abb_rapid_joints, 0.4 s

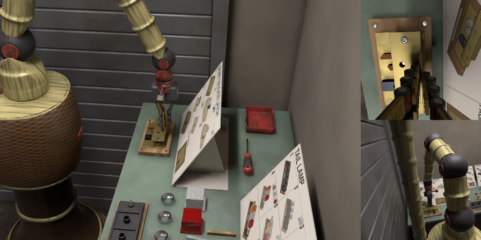R joints -3 16 42 96 -1 25 -83, 529 23 77, 1 -1 -100, 100 -6 1, 4. Torso joints 263. Base. Camera 646 -1299 1078, -4 80 -59, 100 5 0
MoveAbsJ [-2.8,16.4,41.8,96.1,-1.0,25.1,-82.8], vmax, fine, tool0;
g_MoveTo 3.6;
Set_torso [262.9];
Set_base [0.0,0.0,0.0];

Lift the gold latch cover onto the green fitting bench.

MoveAbsJ [-2.8,15.9,41.5,96.4,-0.9,25.6,-82.9], vmax, fine, tool0;
g_MoveTo 0.0;
